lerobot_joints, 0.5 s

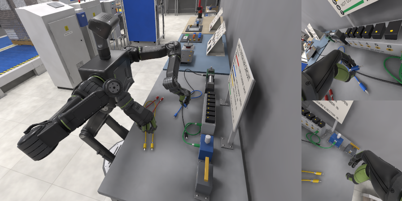R joints 144 87 -115 139 -97 86 -124, 348 -310 245, 0 0 -100, 100 -7 0, 24, tips 16 27 124, 24 66 125, 6 66 125, -10 40 66, -21 39 59. L joints 97 15 -106 103 -109 104 -39, 462 74 89, 0 0 -100, -59 -81 0, 9, tips 13 -36 123, 24 -59 126, 6 -60 125, -10 -43 56, -22 -41 51. Torso joints 419. Base. Camera 542 -733 749, -28 74 -61, 95 30 -8
{"right_j1.pos": 144.1, "right_j2.pos": 86.7, "right_j3.pos": -115.0, "right_j4.pos": 139.4, "right_j5.pos": -97.0, "right_j6.pos": 86.3, "right_j7.pos": -123.9, "right_grip.pos": 25, "right_thumb_x.pos": 15.6, "right_thumb_y.pos": 26.9, "right_thumb_z.pos": 124.4, "right_index_x.pos": 23.6, "right_index_y.pos": 66.2, "right_index_z.pos": 125.2, "right_middle_x.pos": 6.2, "right_middle_y.pos": 66.4, "right_middle_z.pos": 125.3, "right_ring_x.pos": -9.9, "right_ring_y.pos": 40.2, "right_ring_z.pos": 66.1, "right_little_x.pos": -21.0, "right_little_y.pos": 39.0, "right_little_z.pos": 59.3, "left_j1.pos": 97.1, "left_j2.pos": 14.9, "left_j3.pos": -105.8, "left_j4.pos": 102.9, "left_j5.pos": -109.5, "left_j6.pos": 103.9, "left_j7.pos": -39.1, "left_grip.pos": 9, "left_thumb_x.pos": 13.4, "left_thumb_y.pos": -35.7, "left_thumb_z.pos": 123.3, "left_index_x.pos": 24.3, "left_index_y.pos": -58.5, "left_index_z.pos": 125.7, "left_middle_x.pos": 5.5, "left_middle_y.pos": -60.0, "left_middle_z.pos": 124.7, "left_ring_x.pos": -9.9, "left_ring_y.pos": -42.6, "left_ring_z.pos": 55.6, "left_little_x.pos": -21.9, "left_little_y.pos": -41.4, "left_little_z.pos": 50.7, "t1.pos": 418.8, "forward.pos": 0.0, "left.pos": 0.0, "turn_left.pos": 0.0}

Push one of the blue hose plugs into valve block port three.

{"right_j1.pos": 144.1, "right_j2.pos": 86.7, "right_j3.pos": -115.0, "right_j4.pos": 139.3, "right_j5.pos": -97.0, "right_j6.pos": 86.3, "right_j7.pos": -123.8, "right_grip.pos": 25, "right_thumb_x.pos": 15.2, "right_thumb_y.pos": 26.6, "right_thumb_z.pos": 124.4, "right_index_x.pos": 23.6, "right_index_y.pos": 66.1, "right_index_z.pos": 125.2, "right_middle_x.pos": 7.0, "right_middle_y.pos": 67.1, "right_middle_z.pos": 124.9, "right_ring_x.pos": -9.9, "right_ring_y.pos": 40.2, "right_ring_z.pos": 65.7, "right_little_x.pos": -21.1, "right_little_y.pos": 39.2, "right_little_z.pos": 58.9, "left_j1.pos": 104.4, "left_j2.pos": 12.8, "left_j3.pos": -115.1, "left_j4.pos": 99.5, "left_j5.pos": -87.3, "left_j6.pos": 102.8, "left_j7.pos": -13.3, "left_grip.pos": 0, "left_thumb_x.pos": 16.9, "left_thumb_y.pos": -55.1, "left_thumb_z.pos": 115.6, "left_index_x.pos": 21.7, "left_index_y.pos": -46.1, "left_index_z.pos": 120.9, "left_middle_x.pos": 5.3, "left_middle_y.pos": -50.3, "left_middle_z.pos": 120.4, "left_ring_x.pos": -10.0, "left_ring_y.pos": -42.1, "left_ring_z.pos": 55.7, "left_little_x.pos": -21.5, "left_little_y.pos": -41.4, "left_little_z.pos": 50.6, "t1.pos": 418.9, "forward.pos": 0.0, "left.pos": 0.0, "turn_left.pos": 0.0}
